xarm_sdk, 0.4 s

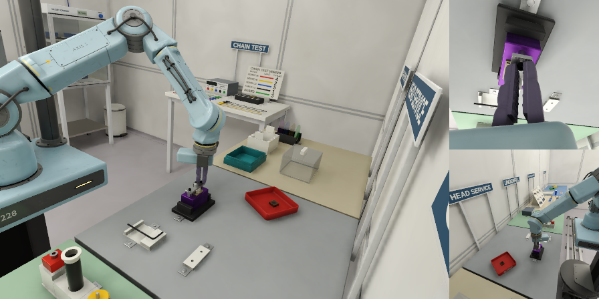R 433 355 94, 0 0 -100, 89 46 0, 6. Camera 824 -240 498, -44 81 -39, 85 51 10
arm.set_servo_cartesian([433.4, 355.5, 93.7, -180.0, 0.2, 117.7])
arm.set_gripper_position(71)

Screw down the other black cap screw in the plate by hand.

arm.set_servo_cartesian([433.2, 353.2, 93.6, -180.2, -0.2, 66.7])
arm.set_gripper_position(2)
